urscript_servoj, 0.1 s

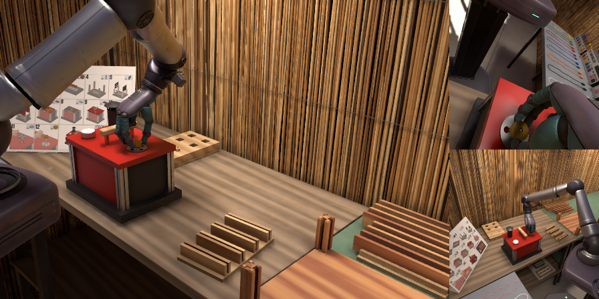R joints 35 55 45 79 -13 88 -137, 492 -27 186, 0 -1 -100, -83 56 -1, 20, tips 14 25 124, 24 60 125, 6 61 125, -10 40 61, -21 40 55. Torso joints 787. Base. Camera -473 -705 654, 84 37 -39, 41 -91 2
servoj([0.6158, 0.9535, 0.7902, 1.3843, -0.2343, 1.5432, -2.3838])
rq_move(202)
set_thumb([0.014, 0.025, 0.124])
set_index([0.024, 0.060, 0.125])
set_middle([0.006, 0.061, 0.125])
set_ring([-0.010, 0.040, 0.061])
set_little([-0.021, 0.040, 0.055])
set_torso([0.787])
set_base([0.000, 0.000, 0.0000])

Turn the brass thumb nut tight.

servoj([0.7630, 0.8638, 0.7643, 1.5398, 0.0137, 1.2242, -2.0499])
rq_move(241)
set_thumb([0.017, 0.040, 0.121])
set_index([0.022, 0.053, 0.124])
set_middle([0.005, 0.054, 0.122])
set_ring([-0.010, 0.041, 0.058])
set_little([-0.021, 0.040, 0.054])
